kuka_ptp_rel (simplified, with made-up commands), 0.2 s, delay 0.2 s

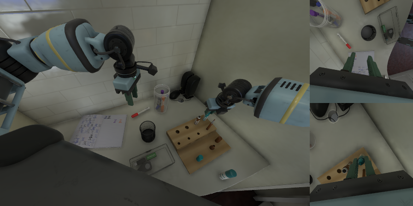R joints 120 29 -111 85 -93 59 -144, 608 -148 111, 23 10 -97, 39 -92 -1, 20. L joints 125 49 -88 117 -80 96 164, 436 208 265, -1 0 -100, -100 -8 1, 36. Torso joints 415. Base. Head 19 48. Camera 184 25 570, 63 22 -74, 32 -95 0

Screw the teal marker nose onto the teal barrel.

R: PTP_REL {A1 1.68, A2 0.12, A3 0.55, A4 1.05, A5 0.32, A6 2.08, A7 3.14}
R: GRIP(0.0)
L: PTP_REL {A1 0.06, A2 -0.01, A3 0.05, A4 0.08, A5 0.06, A6 0.03, A7 0.10}
